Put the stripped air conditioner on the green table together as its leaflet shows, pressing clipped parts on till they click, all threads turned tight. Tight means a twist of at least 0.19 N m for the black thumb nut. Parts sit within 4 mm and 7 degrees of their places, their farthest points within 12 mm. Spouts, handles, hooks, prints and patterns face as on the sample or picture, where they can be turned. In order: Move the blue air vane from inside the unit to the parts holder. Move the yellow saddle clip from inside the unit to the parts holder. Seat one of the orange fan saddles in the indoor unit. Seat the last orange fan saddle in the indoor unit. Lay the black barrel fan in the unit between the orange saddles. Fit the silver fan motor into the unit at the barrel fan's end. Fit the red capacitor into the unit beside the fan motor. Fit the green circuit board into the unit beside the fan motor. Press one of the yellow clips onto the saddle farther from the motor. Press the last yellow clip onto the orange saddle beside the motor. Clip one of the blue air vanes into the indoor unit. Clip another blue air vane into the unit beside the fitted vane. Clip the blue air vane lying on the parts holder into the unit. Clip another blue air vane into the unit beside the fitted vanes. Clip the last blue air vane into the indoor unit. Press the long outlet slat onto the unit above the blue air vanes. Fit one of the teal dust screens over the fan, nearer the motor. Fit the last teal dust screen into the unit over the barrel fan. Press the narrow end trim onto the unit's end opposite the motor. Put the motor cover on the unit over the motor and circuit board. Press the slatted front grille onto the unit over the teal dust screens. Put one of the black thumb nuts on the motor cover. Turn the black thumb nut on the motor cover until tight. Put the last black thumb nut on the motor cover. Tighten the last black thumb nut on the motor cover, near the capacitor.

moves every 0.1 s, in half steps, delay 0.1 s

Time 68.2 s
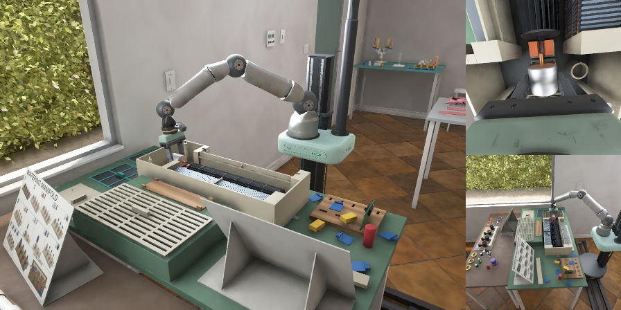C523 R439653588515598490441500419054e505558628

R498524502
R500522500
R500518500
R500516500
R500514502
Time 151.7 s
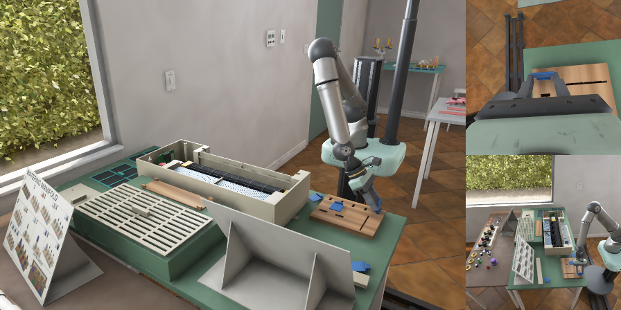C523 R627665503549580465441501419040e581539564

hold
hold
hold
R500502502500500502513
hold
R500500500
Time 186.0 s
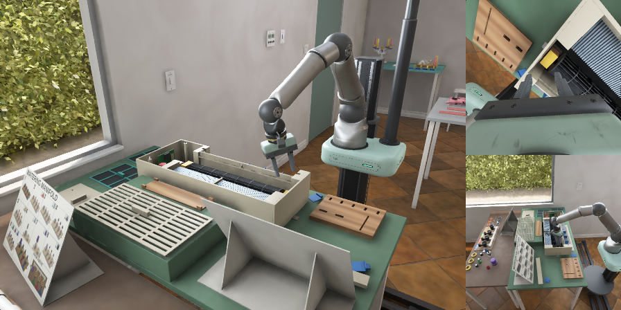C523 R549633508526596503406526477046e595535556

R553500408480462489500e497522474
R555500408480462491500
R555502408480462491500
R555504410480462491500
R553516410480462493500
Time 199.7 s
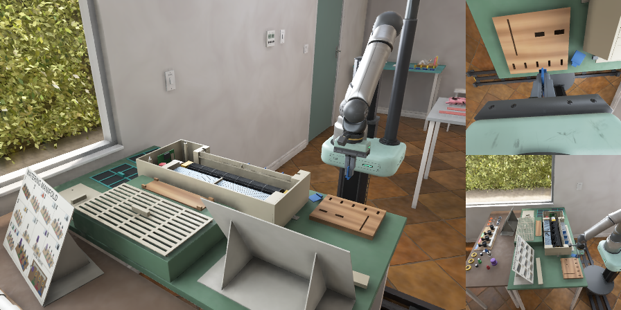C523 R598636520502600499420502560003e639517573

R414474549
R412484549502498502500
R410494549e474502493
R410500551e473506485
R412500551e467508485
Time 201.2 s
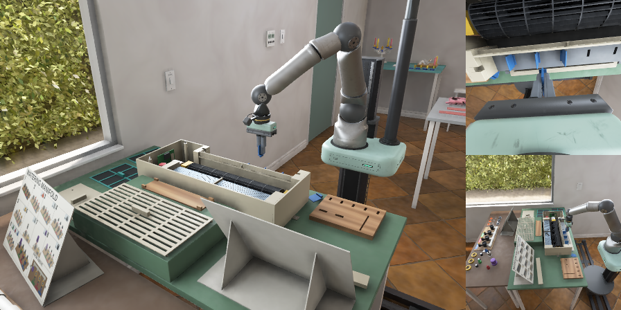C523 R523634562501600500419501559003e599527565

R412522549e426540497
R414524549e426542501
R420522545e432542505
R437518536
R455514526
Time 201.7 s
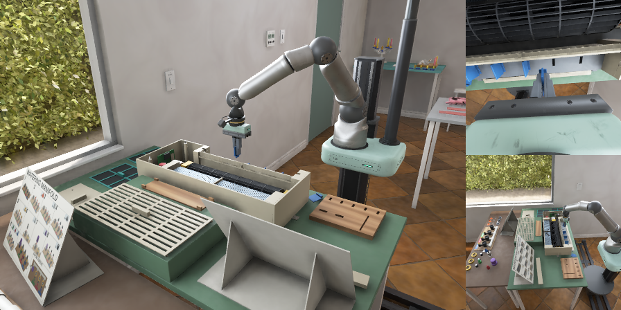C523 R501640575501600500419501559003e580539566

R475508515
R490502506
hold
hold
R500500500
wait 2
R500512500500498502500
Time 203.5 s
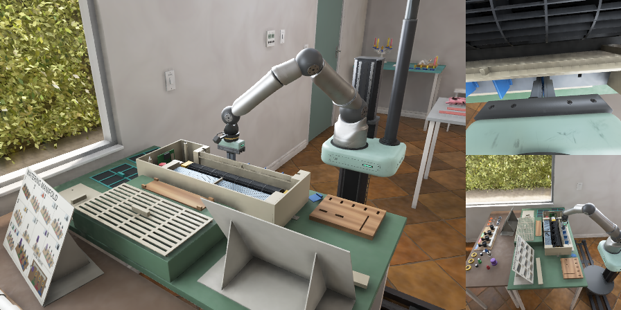C523 R498658577499600499419500558003e571547565

R500524500
R500526500
hold
hold
R500510500e502502494
R500498500
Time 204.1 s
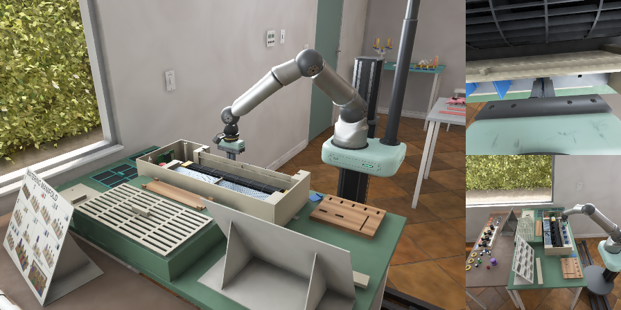C523 R498658577499600500419500558003e571548565

R500494500
hold
hold
R500498500498500502513
R500500500
hold
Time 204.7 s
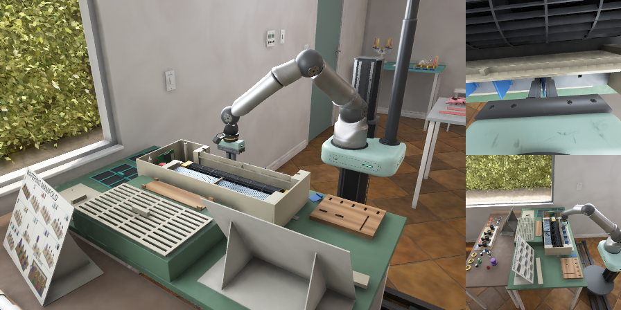C523 R498658577499600499419500558016e571547565

hold
hold
R500488500
R500474500
R500454500
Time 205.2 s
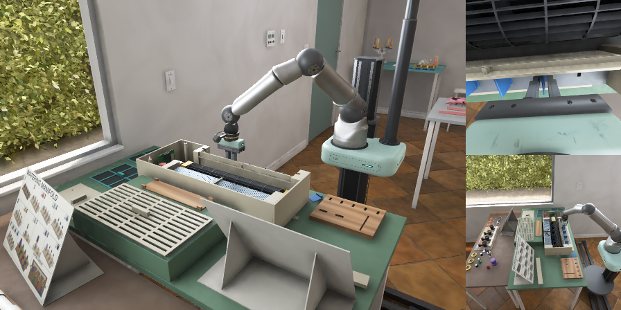C523 R498655577499600499419500558016e573546565

R502438498
R514428493502490502500
R533430483502474502506
R555438474500458502500
R571444465500446504506e575440519
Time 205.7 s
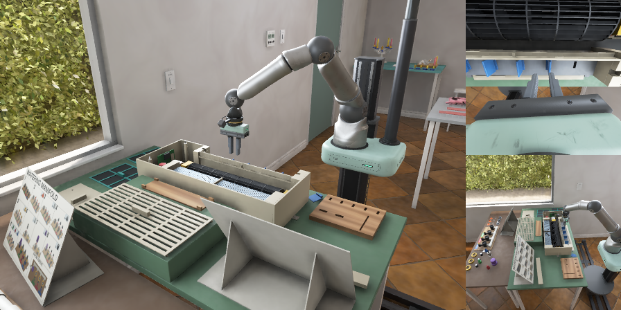C523 R505637574497600499409498542022e585533569

R582452459502440504500
R586462457502440504512
R588474457502438504500
R592486453502438504508
R592494453502438502500
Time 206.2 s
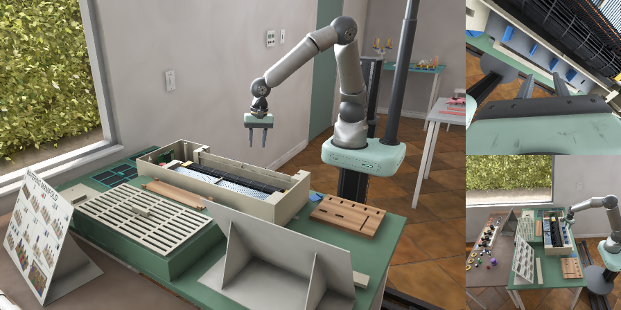C523 R529627561493600497402493484048e607519578

R592498455504438504500
R592500455504438504500
R592500453504440504500
R590500453504440506500
R592500453504438506500
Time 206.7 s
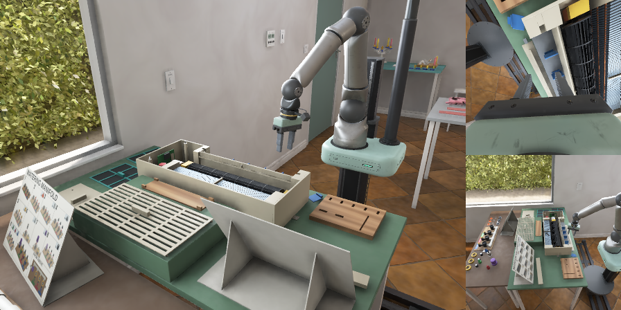C523 R555627548490599496429490431048e620512589

R592502455504438504500
R588508457506438504500
R573526463506438506500
R555548472506438506500
R533574483508440506500
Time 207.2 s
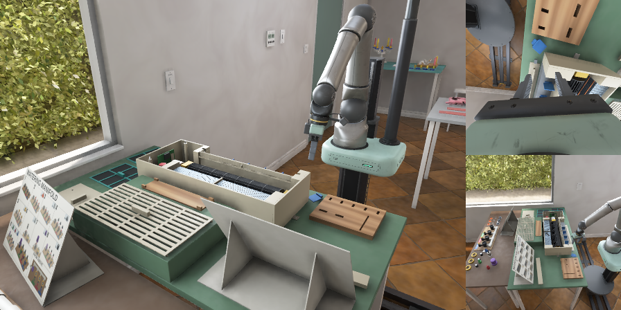C523 R576633537487599495482492402048e625512591

R516592491508440506500e483522421
R506598496506444506500
R502592500506450506500
R500576500504460504500
R500556498502472502500
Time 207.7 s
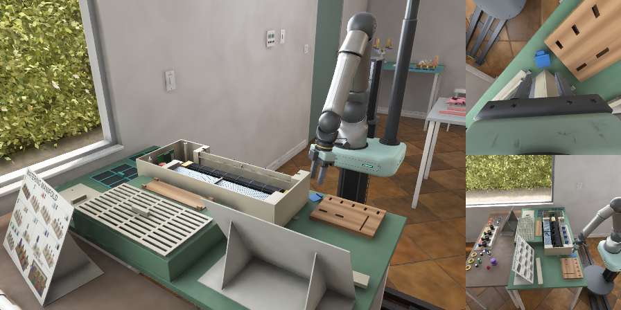C523 R579658536484599494532499405048e616520570

R500530502502484502500
R500512500
R500502500500498500500
hold
hold
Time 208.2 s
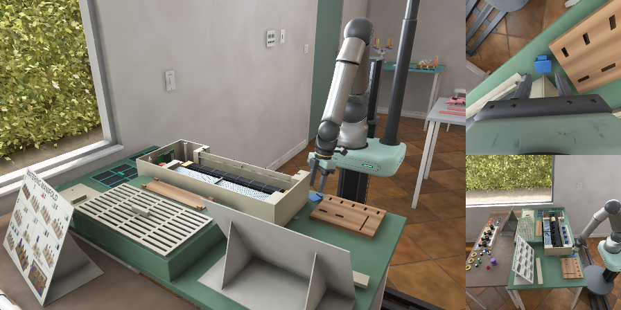C523 R578662536484598493540500408048e614522566

hold
hold
R500512500
R502526500
R502538500
R502544500498500500500
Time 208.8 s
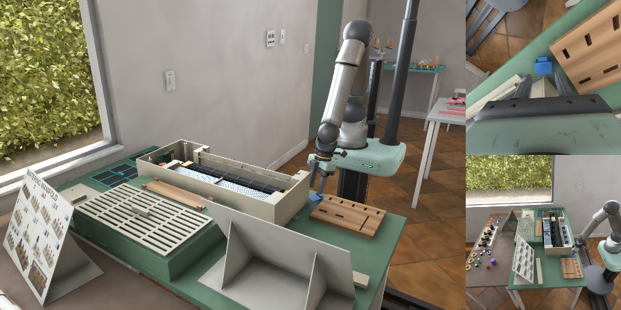C523 R579666536484598493540500408048e612525562

R500538500
R500524500
R502512500
R500504500
hold
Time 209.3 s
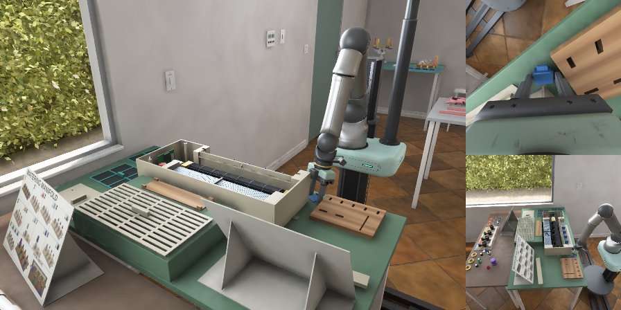C523 R579673536484598493540499408048e608529557

R500500500500500500460
R500500500500500500460
R500500500500500500460
R500500500500500500490
R500500500500500500490
R500500500500500500490
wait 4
R500488500
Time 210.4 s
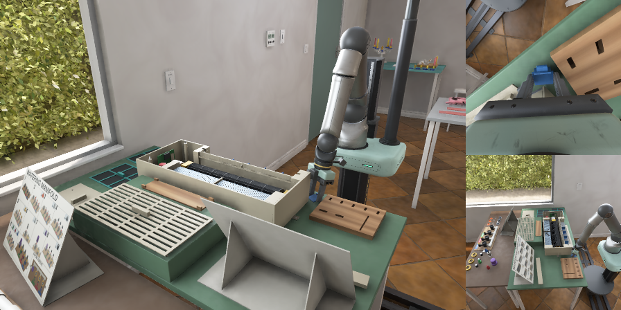C523 R579673536484598493540499408040e608529557

R500472500
R500450500
R500430500
R500412500e545452576
R500402500
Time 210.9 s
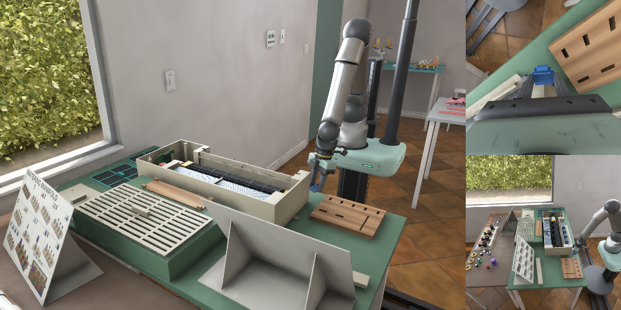C523 R579657536484598492540499408040e616519571

R500400498
R498406490502502500500
R498430458502514498500
R497460426500528498500
R495488406500534498500
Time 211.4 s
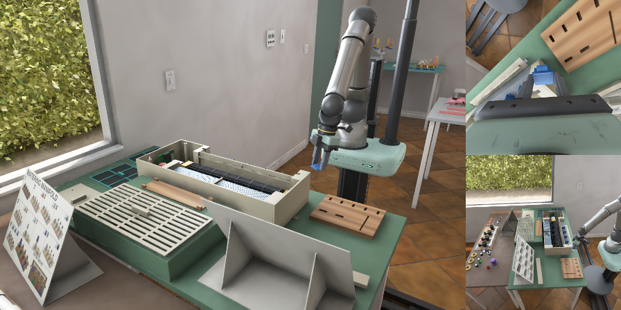C523 R578636527484599495529500404040e623514583

R496506404500536498500
R495528408500538498500
R495546414500538498500
R497556418500536500500e502554402
R497558420500536500500e505560406
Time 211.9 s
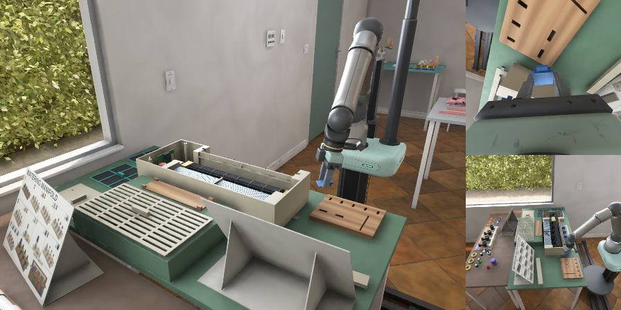C523 R577645502485599502493501400040e622525558

R497558418498536502500
R493558420498536502500
R495554418500536502500
R497552418500534502500
R497550418500532502500
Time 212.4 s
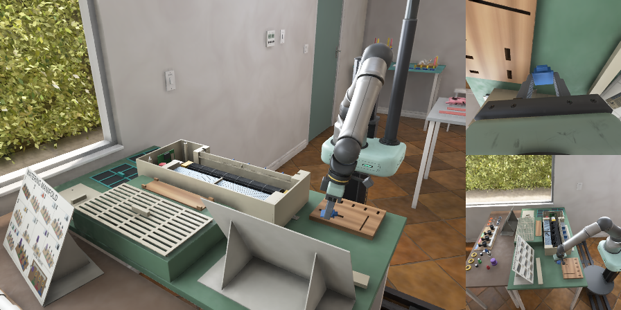C523 R576660479485599507459500409040e622546535

R495544422500530502500
R496536436500524502500
R500526456498518502500
R499512476498510500500
R498504490
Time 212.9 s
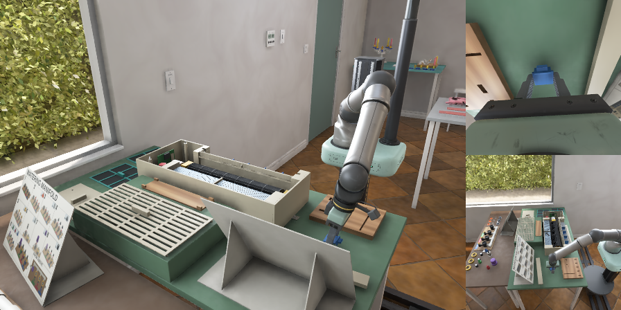C523 R575669464486598510441500419040e621562525

hold
R500500500500500500500
hold
R500500500
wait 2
R500510500
R502518500
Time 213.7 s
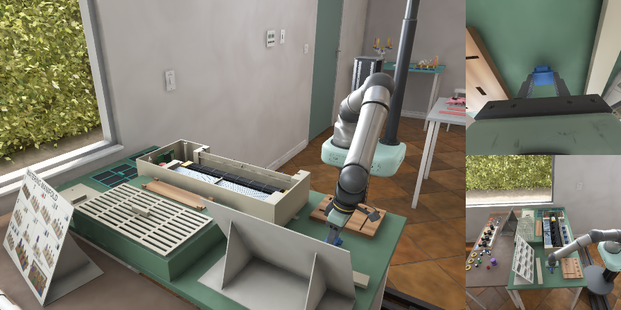C523 R575669464486599510441500419040e621563524

R502520500500502500500
R500518500
hold
hold
hold
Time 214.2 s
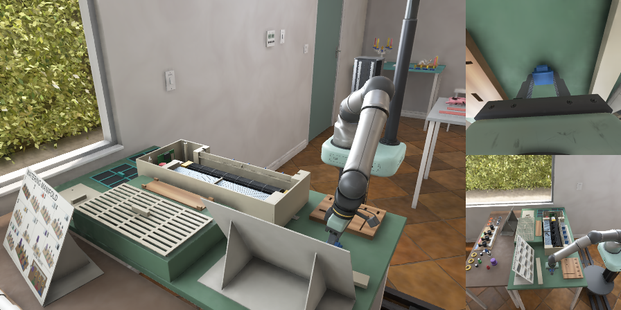C523 R575673464486599510441500419040e620565523

R500502500500500500513
hold
hold
hold
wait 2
R500490500e506494502
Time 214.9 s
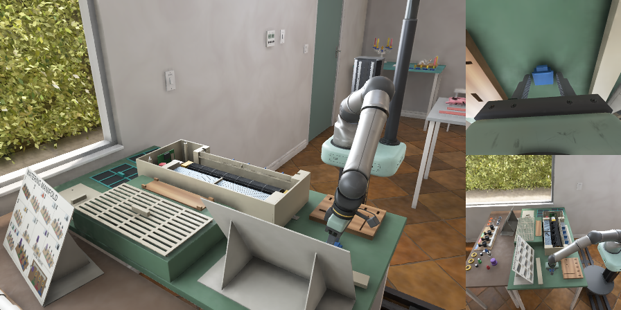C523 R575673464486599510441500419053e620565523

R500476500498500498500e504484506
R502456498492500490500e487466520
R502446498485500477504e465450533
R504458498475500465500e434450542
R506476496468498455506e410460549
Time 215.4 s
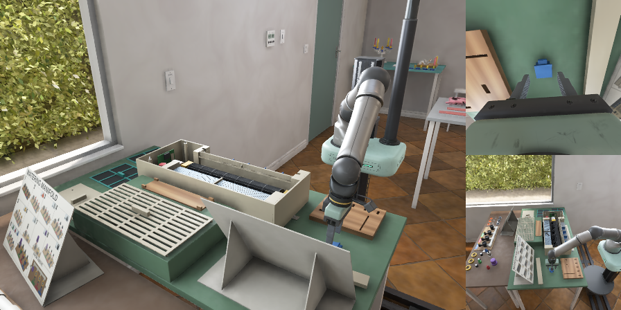C523 R576663463502600498441500419057e613556530

R504490496466498453500
R500496498468500455500
R500500500473500463500
R500502500479500471500
R502502498489500484500
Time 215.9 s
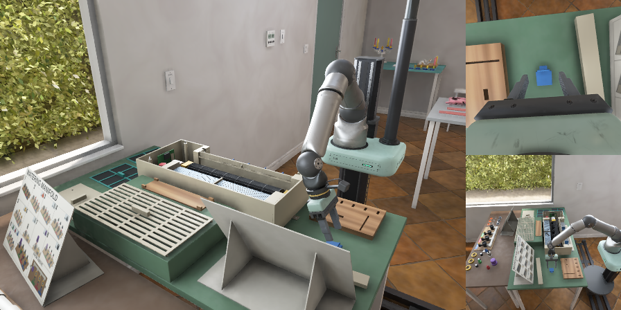C523 R577662463538588472441500419063e590554541

R500500500496500494500
R502500500498500498500
hold
hold
hold
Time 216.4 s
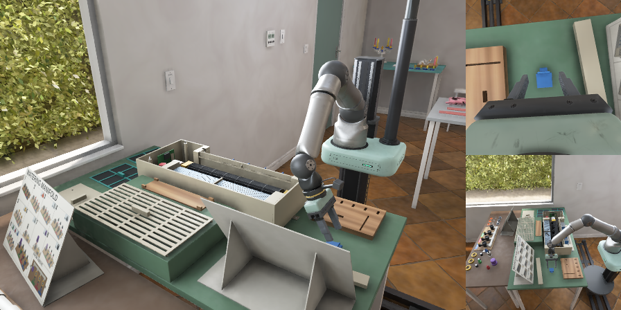C523 R577662463540587470441500419063e588555542

hold
R498510500
R498524500
R500538500
R500546500
R500538500
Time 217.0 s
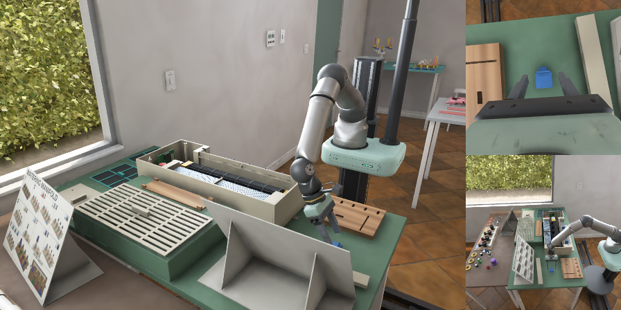C523 R577668463540587471441500419063e586559540

R500524500500502500500
R500512500
hold
hold
R498500500500500500460
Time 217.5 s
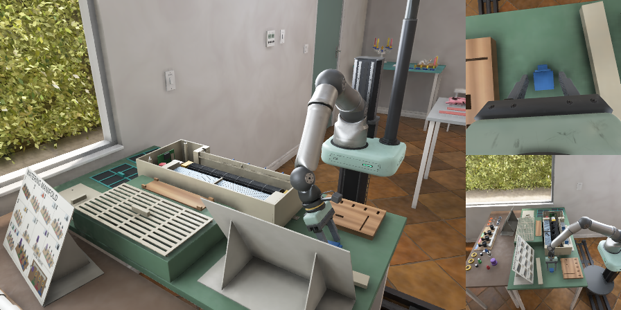C523 R577673463540586470441500419063e585561539

R498500500500500500460
R500502500500500500460
hold
hold
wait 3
R500488500
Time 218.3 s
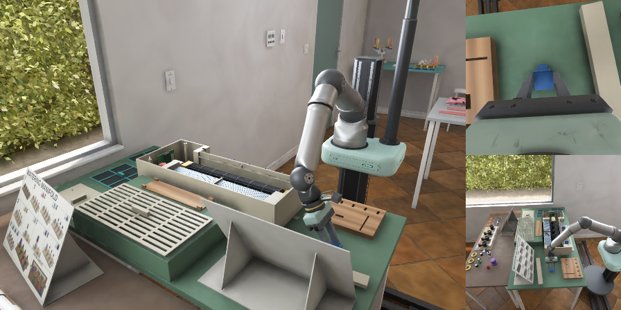C523 R577673463540586470441500419040e585561539

R502472500502500500500
R506450506504500504500
R515440515510500512500
R541454532523498531500
R562478548534498545500e645436481
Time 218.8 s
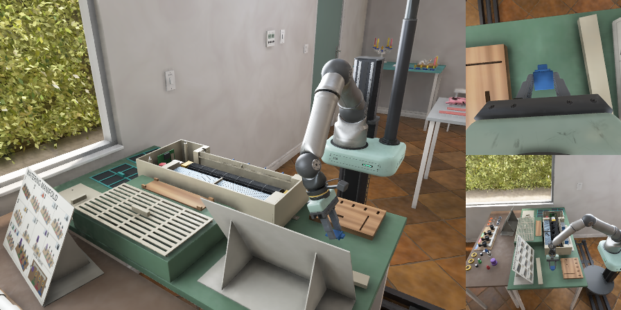C523 R581661467530593478441500419040e597549541

R568488553538500553500
R566490554540500556500
R564494554540500556500
R562498554540500556500
R560498552540500556500
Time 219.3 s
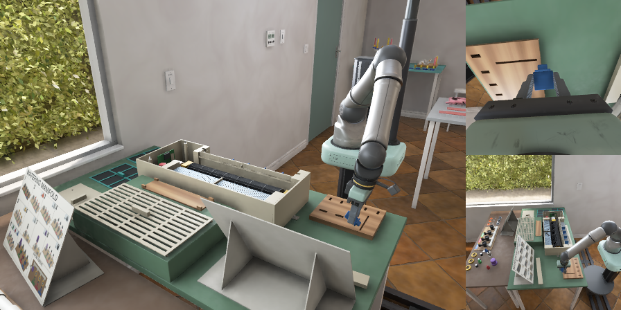C523 R599659481480597514441500419040e640544536

R562498552540500556500
R566498552540500556500e636568493
R566496552540500556500e628582497
R568498553540500556500
R568502551538500551500
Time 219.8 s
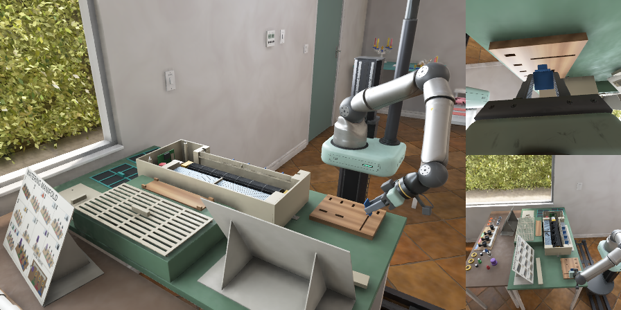C523 R617658496437563545441500419040e675562535

R557504540530500541500
R541504528521500529500
R523504515513500517500
R512502508506500508500
R502500504502502502500
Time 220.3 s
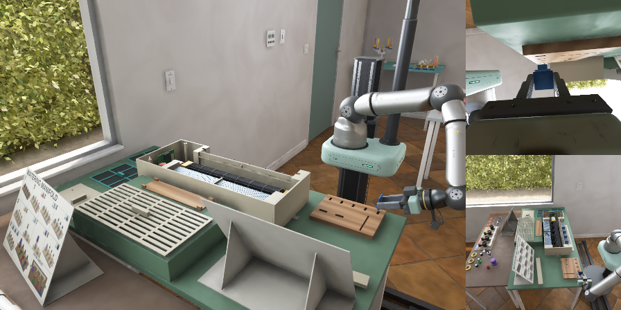C523 R627659503425537554441500419040e687576536

hold
hold
hold
hold
R502512500502498502500
R502522500502498504500
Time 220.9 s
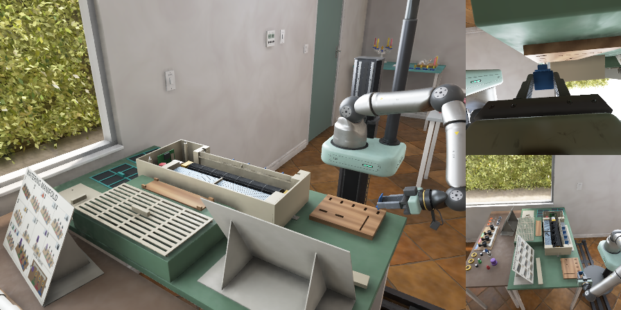C523 R627659503425537555441500419040e686577535

R502522500
R500520500
R500520498
R500516498
R500508500
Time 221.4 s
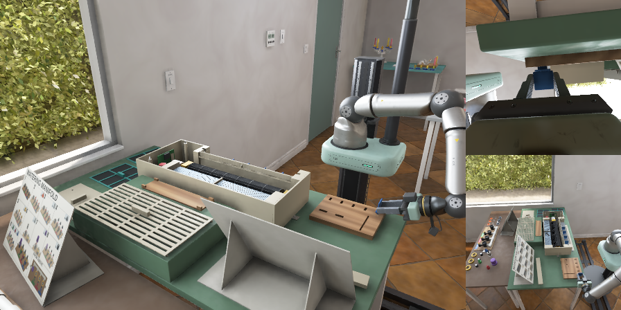C523 R627665503424535555441500419040e687582534

hold
hold
R500500500500500500513
hold
hold
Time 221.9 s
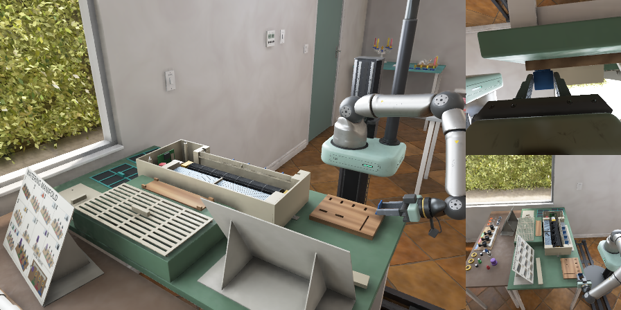C523 R627665503424535555441500419053e687582534

hold
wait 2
R500488500
R500474500e506486508
R500456502
R502440500498502500500
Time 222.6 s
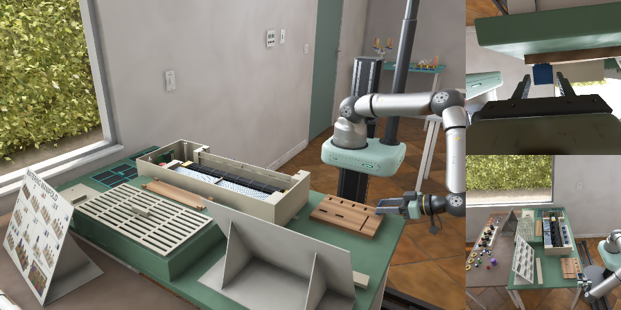C523 R627660503424535555441500419053e687578535

R500440500484508497500
R500450502470514497500
R500468502458520496500
R500488500448526494500
R500496500444528494500e495448530
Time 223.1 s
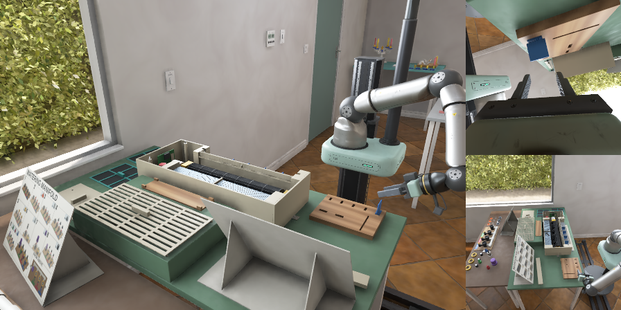C523 R627649503434555551429478433053e684561542

R500496500446528494496
R500498498446532492500
R498500498448534490496
R500502500452538488500
R500502500454540486487
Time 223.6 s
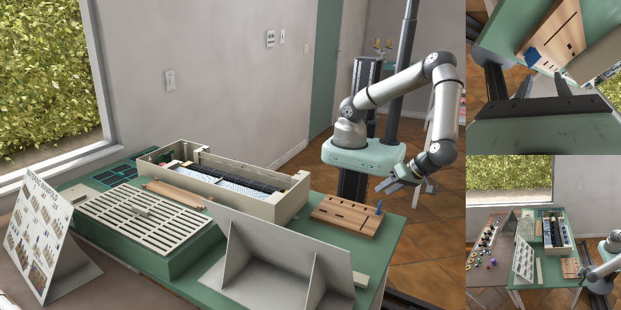C523 R627649503454582535412460476045e681547550

R498502500457542484500
R500502500461544481494e471460523
R500502500465546479500
R502504500467548477500
R502506500471548477500
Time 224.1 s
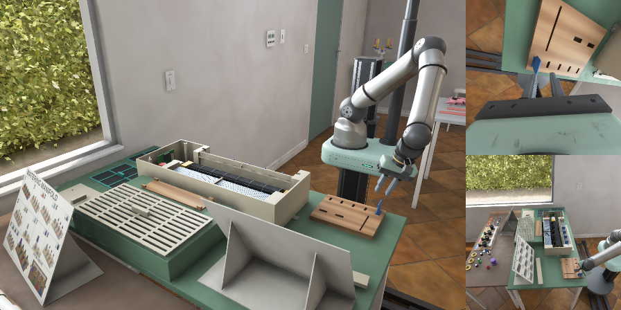C523 R627649503481597515407478530026e671535556

R500508500473544477500
R500506498479534481500
R500504500487524485500
R502502500492514492500
R502500500496506496500
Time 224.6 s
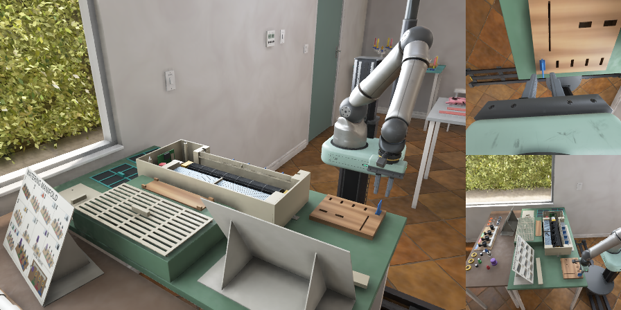C523 R627651503499600501419499558026e662530558

R500500500
hold
R500500500500500500500
hold
hold
R500510500
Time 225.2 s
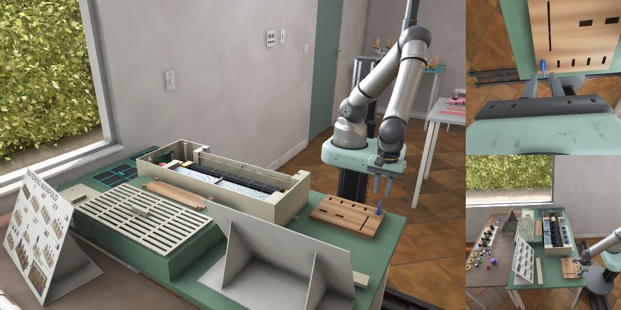C523 R627651503500600500419500559026e662529558

R500522500498500498500
R500540500
R500554500
R500558500e499528462
R500552500e499526466
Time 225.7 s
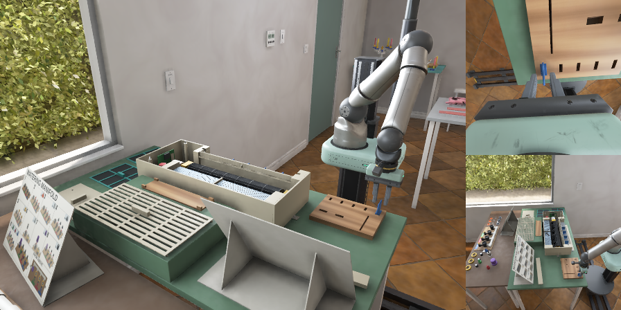C523 R627662503501600499419501559026e661535551

R500538500e497520476
R500522500e497512486
R502508500e498504494
R500502500e500502498
hold
